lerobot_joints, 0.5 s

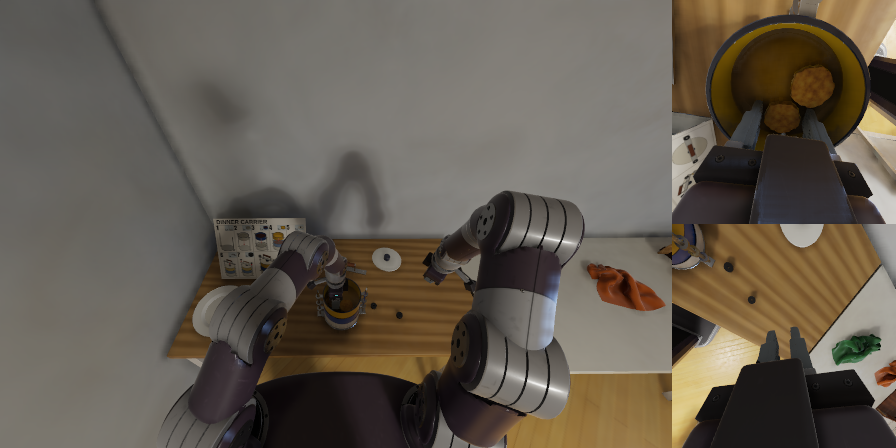R joints 20 16 25 111 2 11 -70, 438 -327 312, 28 -10 -95, 71 -65 28, 20. L joints -26 53 30 70 0 27 -63, 458 -7 130, -1 1 -100, -100 -1 1, 58. Torso joints 897. Base. Camera 25 -3 957, 72 -1 -70, -2 -100 0
{"right_j1.pos": 20.2, "right_j2.pos": 16.2, "right_j3.pos": 25.3, "right_j4.pos": 110.5, "right_j5.pos": 1.8, "right_j6.pos": 10.6, "right_j7.pos": -70.5, "right_grip.pos": 21, "left_j1.pos": -26.3, "left_j2.pos": 53.4, "left_j3.pos": 29.6, "left_j4.pos": 70.0, "left_j5.pos": -0.2, "left_j6.pos": 27.4, "left_j7.pos": -62.7, "left_grip.pos": 62, "t1.pos": 897.3, "forward.pos": 0.0, "left.pos": 0.0, "turn_left.pos": 0.0}

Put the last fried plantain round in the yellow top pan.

{"right_j1.pos": 20.2, "right_j2.pos": 16.1, "right_j3.pos": 25.3, "right_j4.pos": 110.6, "right_j5.pos": 1.8, "right_j6.pos": 10.6, "right_j7.pos": -70.5, "right_grip.pos": 21, "left_j1.pos": -25.8, "left_j2.pos": 44.8, "left_j3.pos": 29.3, "left_j4.pos": 75.4, "left_j5.pos": 0.2, "left_j6.pos": 30.8, "left_j7.pos": -62.2, "left_grip.pos": 62, "t1.pos": 897.4, "forward.pos": 0.0, "left.pos": 0.0, "turn_left.pos": 0.0}
